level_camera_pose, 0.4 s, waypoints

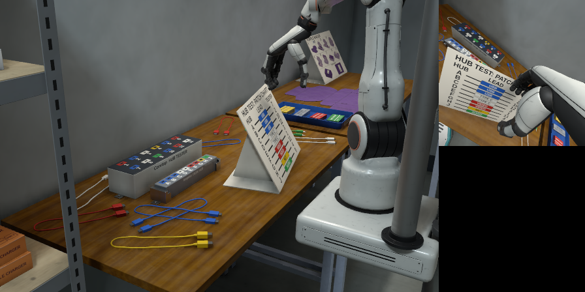R 231 382 1604, 14 99 -9, -87 17 47, 92, tips 21 10 177, 30 124 178, 6 123 178, -18 123 173, -39 133 153. Base. Camera 1560, 0 36 93, 100 -1 0
R558595651514599491413517547092t500500500i500500500m500500500r500500500l500500500 B500500500

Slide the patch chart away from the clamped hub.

R544594656527595487413530540058t500516500i500480500m500480500r500480500l500481503
